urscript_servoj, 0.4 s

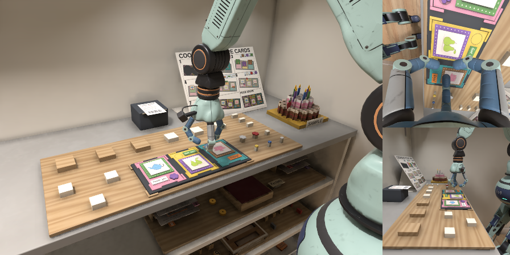R joints 4 25 120 2 27 28, 399 -28 80, 0 1 -100, 83 -56 0, 29, tips 0 -22 133, 19 11 132, -20 11 132. Torso joints 280. Base. Camera -33 477 460, 63 -64 -44, -71 -71 2
servoj([0.0705, 0.4339, 2.1031, 0.0349, 0.4724, 0.4967])
rq_move(203)
set_thumb([0.000, -0.022, 0.133])
set_index([0.019, 0.011, 0.132])
set_middle([-0.020, 0.011, 0.132])
set_torso([0.280])
set_base([0.000, 0.000, 0.0000])

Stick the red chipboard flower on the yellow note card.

servoj([0.2957, 0.4578, 2.0616, 0.0760, 0.4969, 0.5282])
set_middle([-0.020, 0.012, 0.132])
